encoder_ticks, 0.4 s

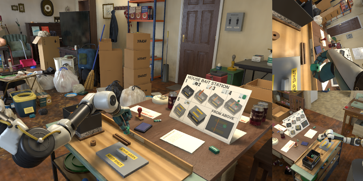R joints 14 45 90 34 -59 -24, 521 -537 114, 13 -42 -90, 95 30 0, 22, tips 15 28 124, 23 66 125, 7 65 125, -10 41 57, -21 41 52. Torso joints 329. Base. Camera -301 -876 600, 89 32 -32, 34 -94 1
2211,2560,3076,2437,1381,1775,22,15,28,124,23,66,125,7,65,125,-10,41,57,-21,41,52,329,0,0,2048

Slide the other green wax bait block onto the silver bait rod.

2285,2429,3167,2370,1238,1712,8,16,41,121,22,59,123,6,57,122,-11,42,56,-21,41,51,329,0,0,2048
